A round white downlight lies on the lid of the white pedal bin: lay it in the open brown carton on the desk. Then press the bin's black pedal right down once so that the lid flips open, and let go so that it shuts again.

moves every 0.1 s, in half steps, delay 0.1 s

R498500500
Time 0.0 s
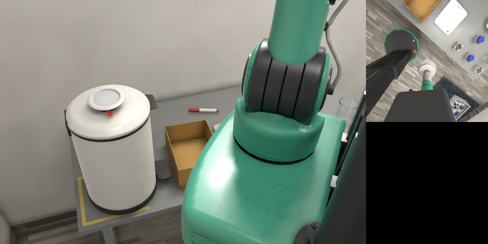C540 R573603447500600500545500589040e547494383

R482502500500498500500
R458506502500496500500
R430510501500494500500
R407516500502492500500
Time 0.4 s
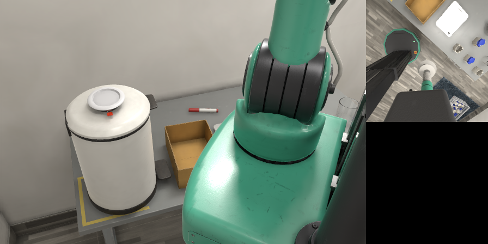C540 R568604447500600499544501590040e546494382

R393518500502490500500
R385518499502488502500
R385518499500488502500
R389516503500488502500
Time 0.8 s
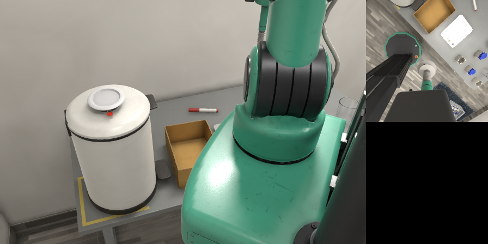C540 R544608447500600501536499593040e539493381

R392516504500488502500
R392514506502490502500
R389516503502490502500
R387518499502488502500
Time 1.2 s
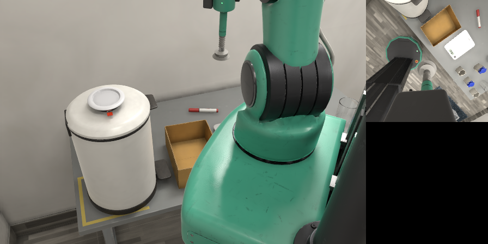C540 R521611448501600501528498596040e532494383

R387520497501488504500
R387520499501490504500
R389520501502490502500
R389520503502488502500
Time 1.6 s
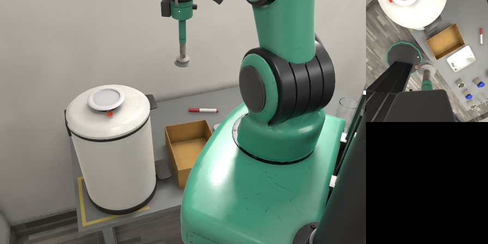C540 R496615448501600502520498598040e523497387

R389520503500488502500
R391522498500488502500
R391524498502490502500
R389524499502490502500
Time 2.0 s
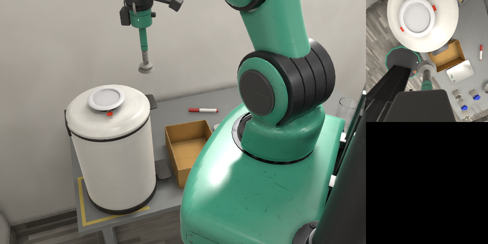C540 R469621448501600503511497599040e507505393

R395526500501490504500
R403532501501492504500
R423534498502494502500
R447532499502496502500
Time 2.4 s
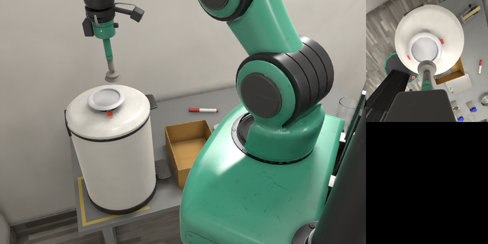C540 R449627448501600503505497600040e497513396

R474520499
R492508501
R502500500
hold
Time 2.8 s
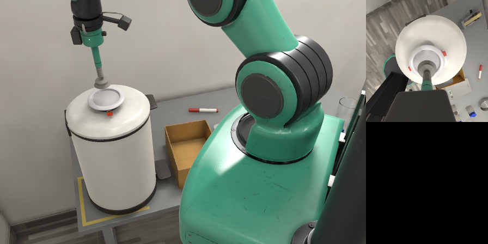C540 R444631447500600504504496600040e492518397

hold
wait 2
R504496501
hold
hold
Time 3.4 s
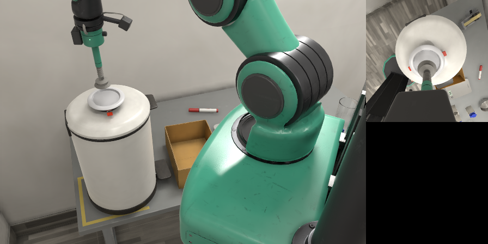C540 R444631447500600504504496600040e492518397

hold
R504518497500500500460
R505538495
R505546495
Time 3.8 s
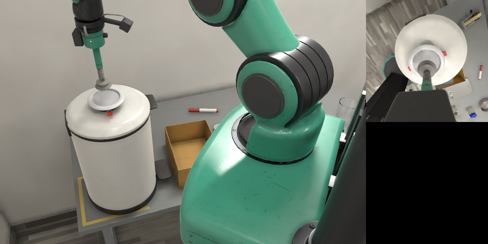C540 R444635447500600504504496600000e491520398

R505542495
R506534497
R504524499
R502512502
